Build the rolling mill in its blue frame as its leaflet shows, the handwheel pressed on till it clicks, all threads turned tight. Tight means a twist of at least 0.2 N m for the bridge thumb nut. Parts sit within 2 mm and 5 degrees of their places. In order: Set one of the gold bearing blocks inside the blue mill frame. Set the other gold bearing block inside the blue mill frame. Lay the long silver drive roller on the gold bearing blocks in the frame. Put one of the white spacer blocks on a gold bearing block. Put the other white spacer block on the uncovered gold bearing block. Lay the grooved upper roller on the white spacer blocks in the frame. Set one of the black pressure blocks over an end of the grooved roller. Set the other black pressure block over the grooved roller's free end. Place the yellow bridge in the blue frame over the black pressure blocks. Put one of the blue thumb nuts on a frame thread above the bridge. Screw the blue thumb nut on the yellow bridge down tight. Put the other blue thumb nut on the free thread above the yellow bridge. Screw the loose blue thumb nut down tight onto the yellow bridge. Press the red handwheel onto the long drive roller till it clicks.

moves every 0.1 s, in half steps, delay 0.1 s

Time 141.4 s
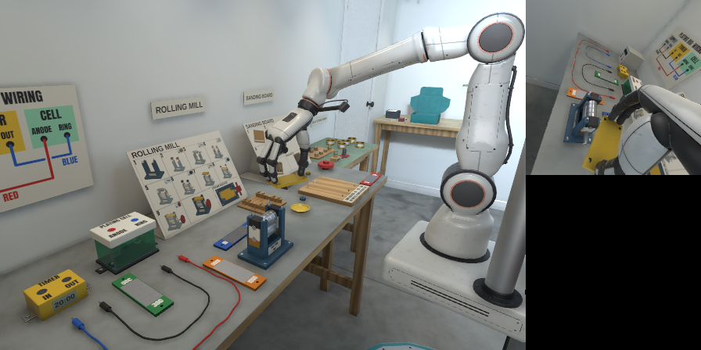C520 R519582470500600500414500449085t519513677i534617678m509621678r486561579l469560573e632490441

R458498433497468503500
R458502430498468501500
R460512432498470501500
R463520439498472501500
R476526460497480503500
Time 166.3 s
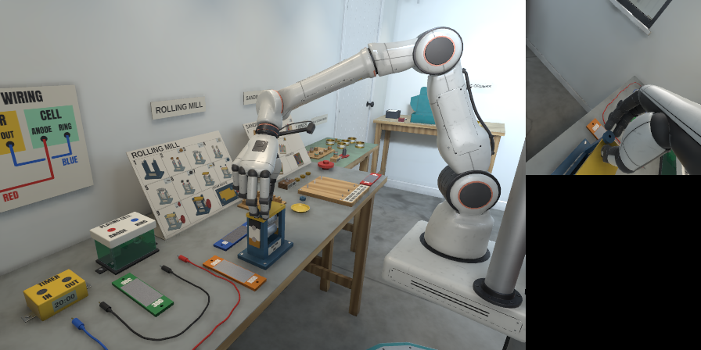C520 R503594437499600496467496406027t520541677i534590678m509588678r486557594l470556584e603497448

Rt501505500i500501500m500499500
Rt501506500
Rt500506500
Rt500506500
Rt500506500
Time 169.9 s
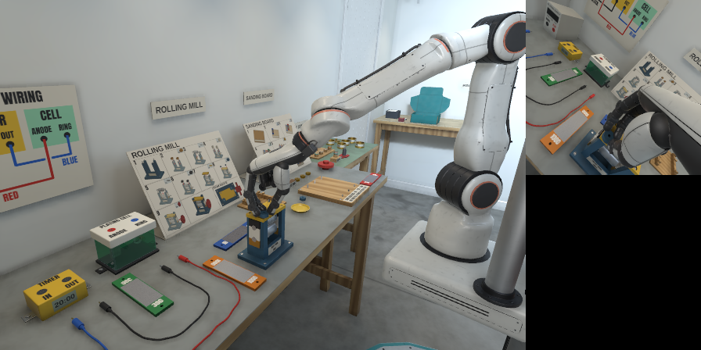C520 R504595437495600501409495542006t512556674i536586677m508580676r485561579l469560572e633490439

R496498490500564500500
R495498491500566500500
R498506489500566497500t515531485i497481493m500481491
R499510490500564497500r500501500
R499508490499564498500t517531485m499480491
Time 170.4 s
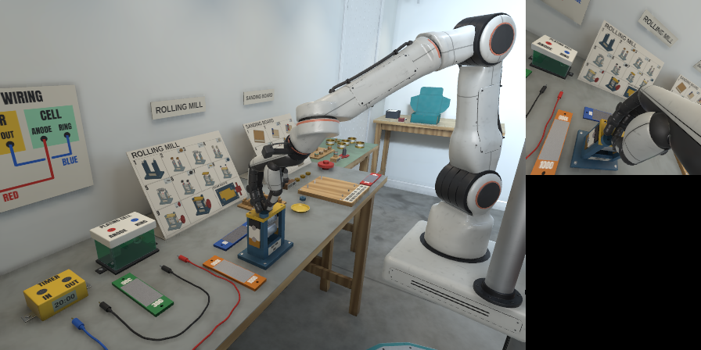C520 R503594437496600504448494585000t509567670i533577675m509581676r485561579l469560572e621491435

R498508489497566497500
R499508490497562497500
R501508492497540497500
R503508492
hold
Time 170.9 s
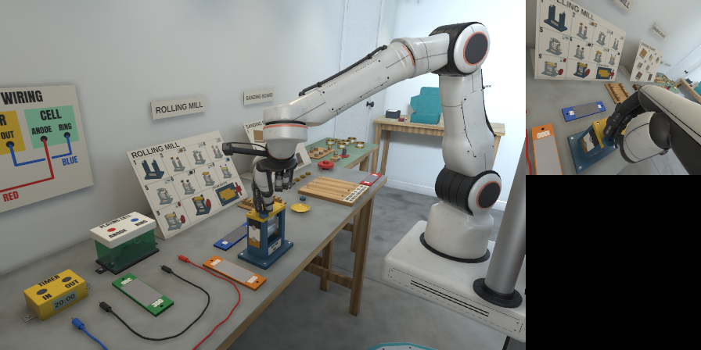C520 R502594436497600506493494600000t506572668i533575674m511583678r485561580l469560572e605496429

hold
Rt518520491i497493497m497480490r500500501l501499501
Rt513500500i499503500m498493495r500498506l501498505
Rt507475507i501516503m499507499r500496512l501497509
Rt510465508i501520504m499511500r500498507l501498507
Rt512460509i502521504l500499503
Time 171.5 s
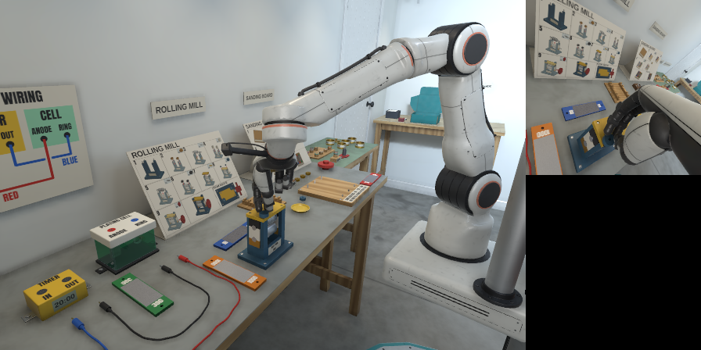C520 R503594436498600506493494600000t507566669i534583675m509587677r486558588l469557579e604496429

Rt514468506i500511502r500500503l500500502
Rt508491502i499502501r500500503l500500502
Rt503502500i499498500m500501500r500500503l501500502
Rt500507499r500500502l501500502
Rr500499502
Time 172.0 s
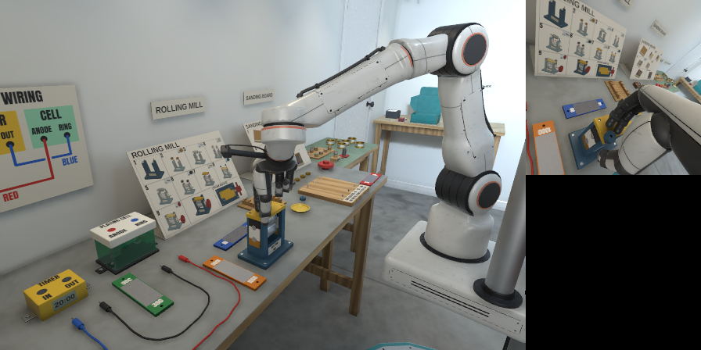C520 R503595435498600505493495600041t522534677i534596678m509595678r486558592l469556582e604496429

Rt499503500l500499502
hold
hold
Rl501500500
hold
R501500502
R501500504
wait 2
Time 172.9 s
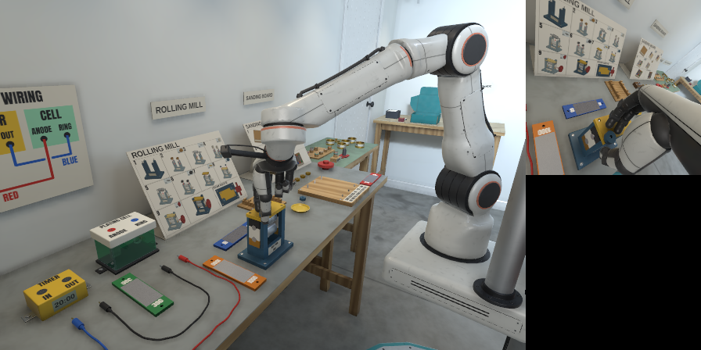C520 R503595436498600505494495600037t521537677i534596678m509596678r486557594l470556584e604496429

hold
Rt500505500i500495500m500495500
hold
Rt500505500i500494500m500495500
Rt500504500i500494500m500495500
Rt500504500i500494500m500495500
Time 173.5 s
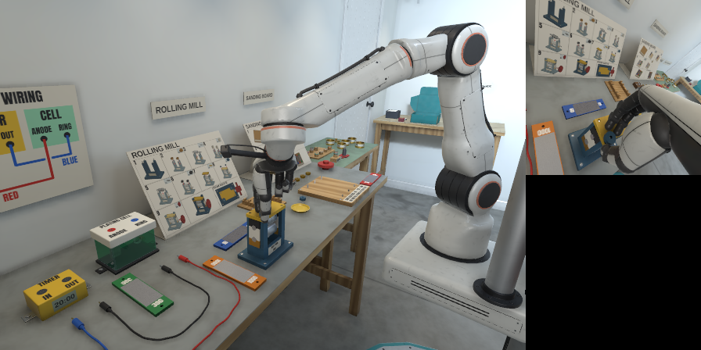C520 R503595436498600505494495600026t521543677i534590678m509590678r486557594l470556584e604496429

Rt500504500i500494500m500495500
Rt500504500i500499500m500495500
Rt500501500m501500500
Rt501516495i498490497m500493497r500500498l500500499
Rt503530489i497482494m499486493r500500496l501500496
Rt503532487i497481493m499484492r500500496
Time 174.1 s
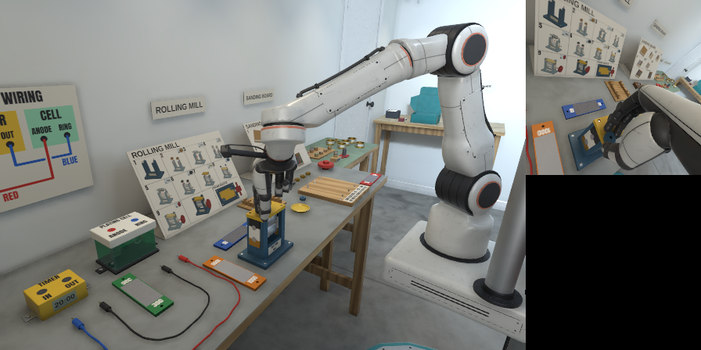C520 R503595436498600505494495600018t521547677i534586679m509586678r486557594l470555584e604496429

Rt504531488m499484493r500500496l501501496
Rt505535486i496480493m499482492r500500496l501501496
Rt506539483i495478492m499480491r500501496
Rt507543480i495477491m499477489r500501496l500501497
Rr500501496l500501497
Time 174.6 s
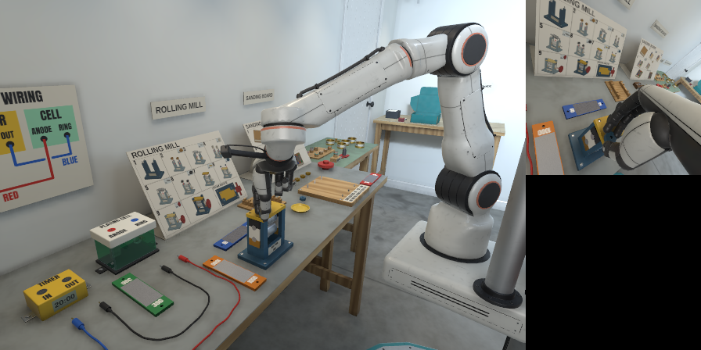C520 R502595436498600505493495600014t521549676i535583678m509585678r486557587l470557578e604496429

R504498502500504500500r500501496l500501497
R501498502500516500500t507543480r500501496l500501497
R501498502500530500500
R501498502500536500500r499502498l500501498
R501498502500538500500
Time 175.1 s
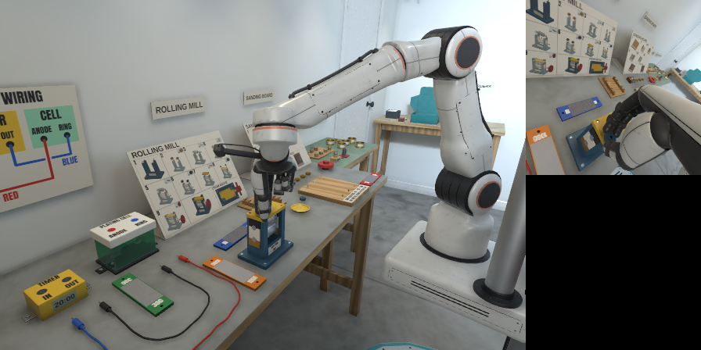C520 R502595436499600505504495600013t519549676i535582678m511586678r486558581l469558573e600498428

R503500500499538498500t511544480m496475488r499502499
R504500502499538498500
R506500500499538498500
R508498501500538500500
R507498502500538500500
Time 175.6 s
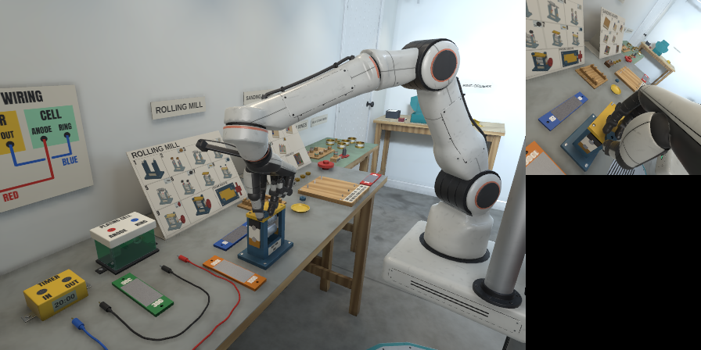C520 R502595436501600505539495592010t521551676i535580677m505584678r486560580l469559572e589504426

R507498502499538498500
R505500503499536498500
R507500502500534500500
R506500500500522500500
Rt514543480m502477488r500501499
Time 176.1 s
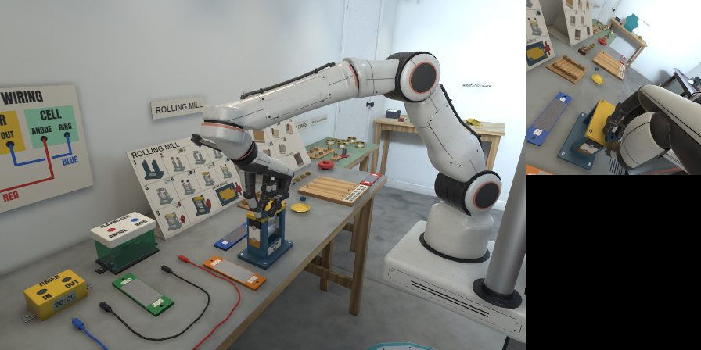C520 R501595436502600505568495573010t516551675i535579677m505585678r486560580l469559572e581510427

hold
hold
R508500501499516498500t516542480m501475487
R507500502499530498500
R507500502500534500500
R508500501500534500500
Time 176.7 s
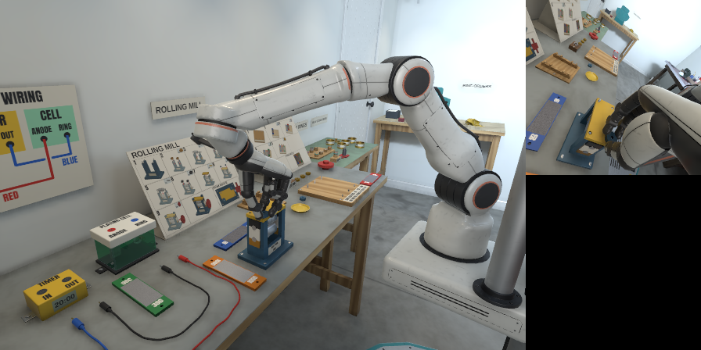C520 R501595436504600504576494565010t516551675i535578677m505585678r486561579l469559572e577513427

R507498499498534501500t518543480
R507498499498534501500
R507498499499534498500t520543480m503475486
R507498502499534498500
R508498501498534501500t521542480i493482492
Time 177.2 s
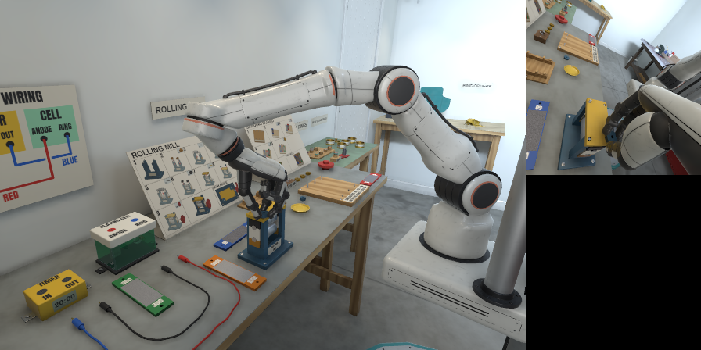C520 R501595436504600504591494540008t514552675i536577677m505585678r486561579l469559572e572517430

R508500501498530501500t513540481m500474487
R507498496499520498500t511540480i495486493m497468483
R509498492t515541480i497489495
Rt516542479i499497498
Ri499495498m508475487
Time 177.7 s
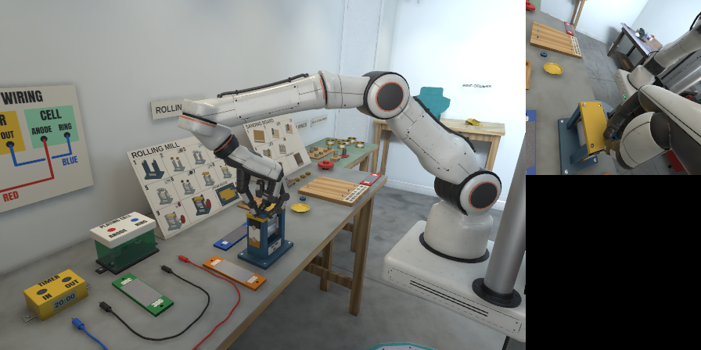C520 R501595438505600503597495522003t519552675i531570674m499584676r486561579l469559572e569520433

Rt511532487i499496498m508480490
R510500494497504500500t497508497i500499499m503493497
R510500494t492496501i499500500m497499499
Rt492495501i500502500m496498499
Rt494496500i500503500m498500499
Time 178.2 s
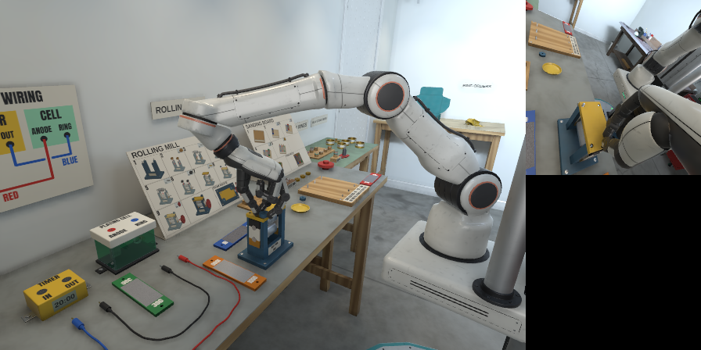C520 R501595438505600503598495520003t526553675i532569673m501586677r486561579l469559572e569520433

Rt495497500i500505501m499501500
Rt496492500i501515503m501507500r500498503l501498503
Rt497485501i502525505m503514501r500499505l500498504
Rt499484501i503531506m505513501r500496507l501497508
Rt501493501i502533506m507506501r500498509
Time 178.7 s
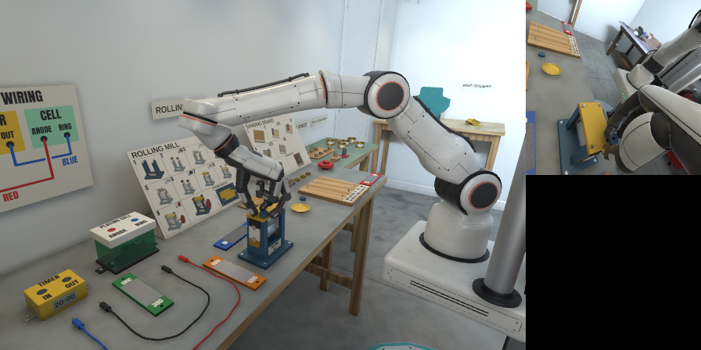C520 R501595438505600503598495520020t520543676i532575672m500593677r486559582l469557574e569520433

Rt502500501i500513502m505500500
Ri500498500m504497500r500501505l500500502
Rt501502500i500491500m502496500r500500503l500500502
Rm502497500r500500503l500500503
hold
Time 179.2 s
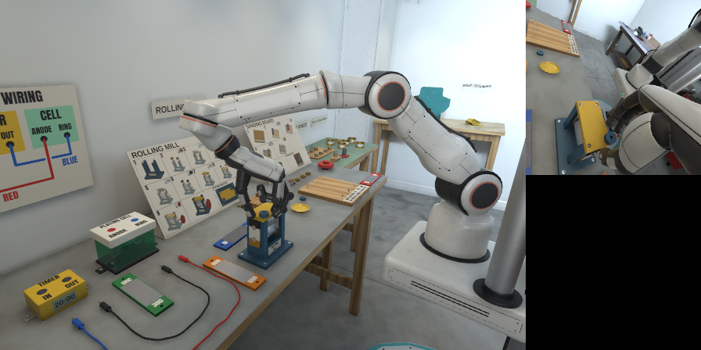C520 R502595436505600502598494520040t521537677i534599678m508597678r486557592l469556581e569520433

R503498500500496500500l501500502
R503498500500472500500
R504498499501448502500
R505498496501438502500
R505498496500436500500
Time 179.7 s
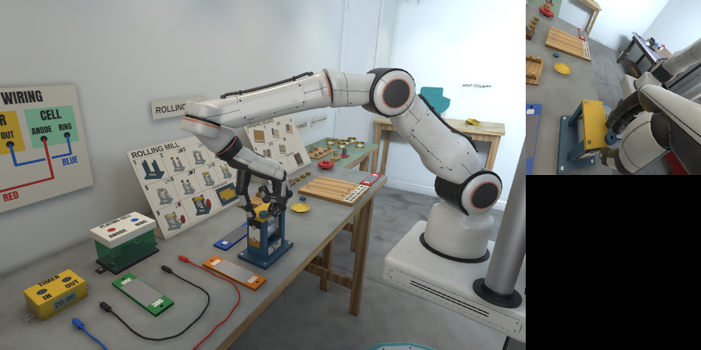C520 R502595436505600502594494534037t521537676i534596678m509596678r486557594l470555584e572517430

R504498499500438500500
R504498499501438502500
R506498498501436502500
R504498499501436502500
R504498499501438502500
